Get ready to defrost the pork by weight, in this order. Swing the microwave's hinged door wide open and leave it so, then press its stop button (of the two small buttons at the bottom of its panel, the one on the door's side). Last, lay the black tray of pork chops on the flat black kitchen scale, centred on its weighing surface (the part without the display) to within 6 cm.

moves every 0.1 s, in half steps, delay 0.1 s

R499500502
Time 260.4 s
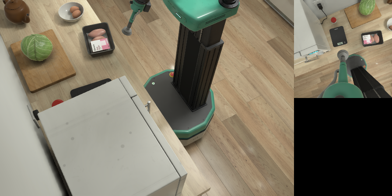C559 R481756487465593491481503598040e541644544

R503504495498500496500
R510510485495502492500
R522524464490504486500
R539538442482506479500
R548550426476506478500
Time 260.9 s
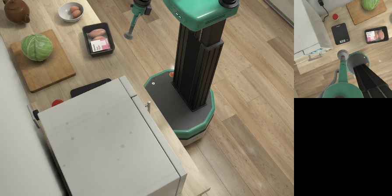C559 R484760481472595487484509598040e539644542

R551552419471506482500
R552552420469504490500
R554552421467502496500
R553552422469502500500
R553550422469502500500
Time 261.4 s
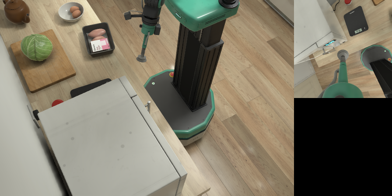C559 R498774460481591464490534593040e534648530

R554548421469504500500
R558550418471508501500
R555548419476514504500
R548544424479520511500
R540540433483524516500
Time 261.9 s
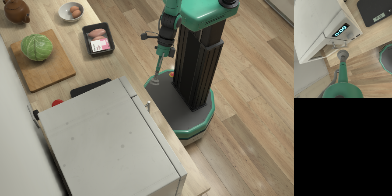C559 R511787439475581447496554584040e534657510

R529534445483526520500
R522528453482524524500
R514524459482522529500
R508520460481518531500
R500518462479516529500
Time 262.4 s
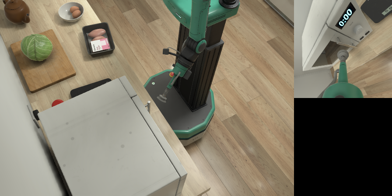C559 R518795425448564444500566576040e549673490

R494514464479516529500
R487512464478516531500
R481508467478514531500
R474506470478514531500
R470504472478514528500
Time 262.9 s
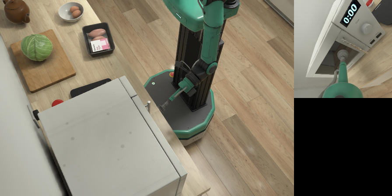C559 R515799415426537444490577563040e560696479

R465502476478514528500
R463500477479512527500
R464500478480510525500
R466500479482508522500
R463498479486506515500
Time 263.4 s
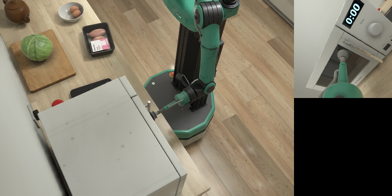C559 R507800409414507450478584550040e560719473

R462500481490504508500
R467498482493502503500
R475500487496500500500
R485500493
hold
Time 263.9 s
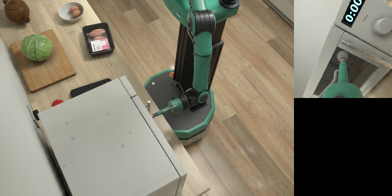C559 R499800404412499452475586545040e554728472

hold
R496498500501498498460
hold
R496498500
hold
hold
